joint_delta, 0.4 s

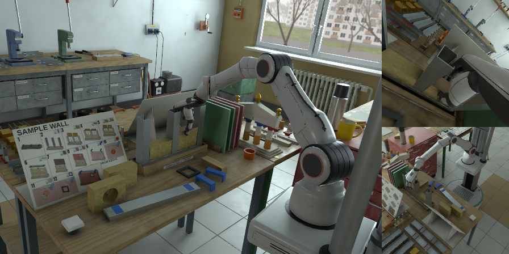R joints 22 46 73 12 31 -40, 810 -243 147, 0 -2 -100, 100 -10 0, 40, tips 21 35 176, 33 96 178, 9 96 178, -14 61 80, -31 59 72. Torso joints 524. Base. Camera -141 936 759, 56 -74 -36, -77 -63 9

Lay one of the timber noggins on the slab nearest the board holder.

R500500501500498500501t500499500i500501500m500501500r500500500l501500501
